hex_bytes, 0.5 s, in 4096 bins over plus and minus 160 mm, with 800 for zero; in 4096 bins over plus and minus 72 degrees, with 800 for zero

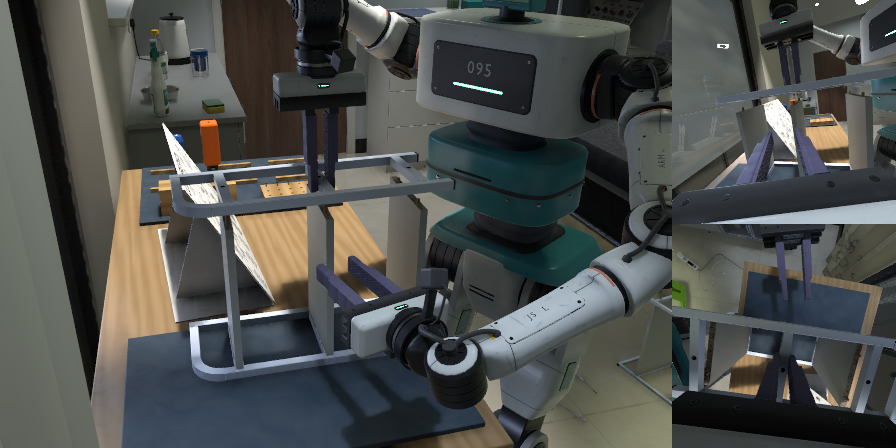R -22 359 909, 1 100 -4, -96 0 -28, 15. L 6 444 778, -49 0 87, 87 1 49, 40. Base. Camera 675, 0 43 90, 100 0 0

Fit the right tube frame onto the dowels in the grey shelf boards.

7F17EA8258007C8821FF4800800800800800800B08800800800
